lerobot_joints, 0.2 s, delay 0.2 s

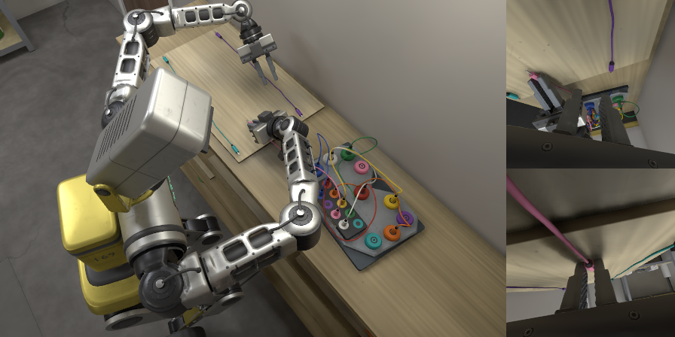R joints 91 -2 -100 71 137 -46 121, 396 223 24, -27 73 -63, -94 -35 1, 11. L joints 118 70 -115 85 -41 73 -97, 481 307 112, 17 -67 -72, 93 -14 35, 24. Torso joints 244. Base. Camera 157 -435 928, 17 48 -86, 94 -35 -1
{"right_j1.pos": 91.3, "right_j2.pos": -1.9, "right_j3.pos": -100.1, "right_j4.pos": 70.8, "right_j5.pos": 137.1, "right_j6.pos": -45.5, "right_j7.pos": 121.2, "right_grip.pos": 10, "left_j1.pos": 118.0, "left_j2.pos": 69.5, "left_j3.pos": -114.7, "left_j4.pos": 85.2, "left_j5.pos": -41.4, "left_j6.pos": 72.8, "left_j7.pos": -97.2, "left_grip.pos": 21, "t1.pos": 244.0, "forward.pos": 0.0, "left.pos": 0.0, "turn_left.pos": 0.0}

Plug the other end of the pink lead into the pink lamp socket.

{"right_j1.pos": 93.4, "right_j2.pos": -1.1, "right_j3.pos": -99.0, "right_j4.pos": 71.6, "right_j5.pos": 137.0, "right_j6.pos": -47.4, "right_j7.pos": 121.6, "right_grip.pos": 0, "left_j1.pos": 117.6, "left_j2.pos": 68.7, "left_j3.pos": -114.5, "left_j4.pos": 84.9, "left_j5.pos": -41.2, "left_j6.pos": 72.4, "left_j7.pos": -97.0, "left_grip.pos": 21, "t1.pos": 244.1, "forward.pos": 0.1, "left.pos": 0.0, "turn_left.pos": 0.0}
